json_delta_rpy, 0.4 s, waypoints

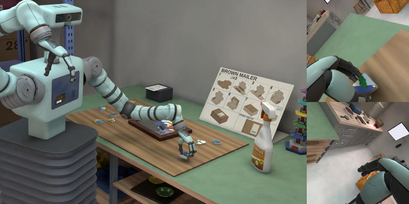R 364 -393 535, 0 0 -100, 100 0 0, 81, tips 13 -10 103, 18 89 104, 3 90 105. L 544 278 41, 0 0 -100, -97 26 0, 31, tips 13 -18 104, 18 -62 105, 4 -61 105. Base. Camera 1137 -1366 874, -40 86 -32, 90 44 5

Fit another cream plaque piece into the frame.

{"right": {"position": {"x": -0.3, "y": 0.7, "z": 0.3}, "rotation": {"roll": -0.1, "pitch": 0.0, "yaw": 0.0}}, "left": {"position": {"x": -27.8, "y": 29.4, "z": 10.0}, "rotation": {"roll": -0.1, "pitch": 0.2, "yaw": -17.1}, "grip": 0.20, "thumb": {"thumb_x": 0.6, "thumb_y": -9.7, "thumb_z": -1.7}, "index": {"index_x": -0.2, "index_y": 5.7, "index_z": -0.9}, "middle": {"middle_x": 0.0, "middle_y": 3.9, "middle_z": -1.3}}, "base": {"forward": -0.2, "left": -0.1, "turn_left": 0.0}}
